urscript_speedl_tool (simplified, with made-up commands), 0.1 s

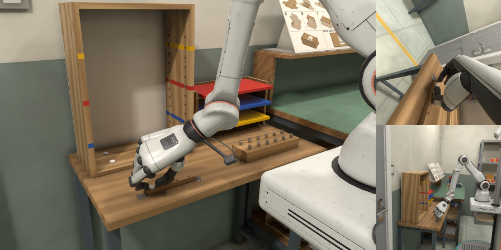R -101 458 754, -31 87 38, -85 -8 -52, 6, tips 25 47 155, 25 87 157, 9 62 105, -14 57 94, -30 56 84. Base. Camera 480, 0 35 94, 100 0 0

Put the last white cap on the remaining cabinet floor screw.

speedl(in_tool([0.000, 0.000, 0.000, 0.00, 0.00, 0.00]), a=5)
rq_move(251)
set_thumb([-0.004, 0.051, -0.009])
set_index([0.000, -0.050, -0.007])
set_middle([0.000, 0.000, 0.000])
set_ring([0.000, 0.000, 0.000])
set_little([0.000, 0.000, 0.000])
set_base([0.000, 0.000, 0.00])
